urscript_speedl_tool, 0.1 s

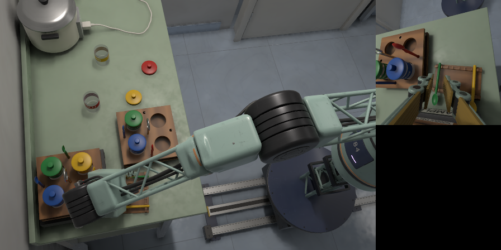R -50 1174 292, 26 88 39, 6 39 -92, 25. Camera 1267, 11 92 39, 99 -12 0

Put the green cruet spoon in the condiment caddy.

speedl(in_tool([-0.007, 0.011, 0.030, 0.00, 0.00, 0.00]), a=5)
rq_move(219)
